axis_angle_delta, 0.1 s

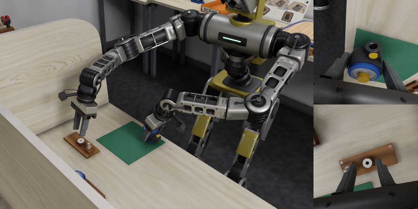R 620 -334 77, 29 -8 -95, -27 -96 0, 41. L 431 -139 38, -6 -41 -91, 99 -13 -1, 68. Camera 1272 494 835, -68 -50 -53, -60 80 2

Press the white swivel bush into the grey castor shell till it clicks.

right position: 0.0 0.0 0.0
left position: -0.1 0.1 1.5; rotation: 0.14 0.75 0.65 5.4; gripper: 5.6
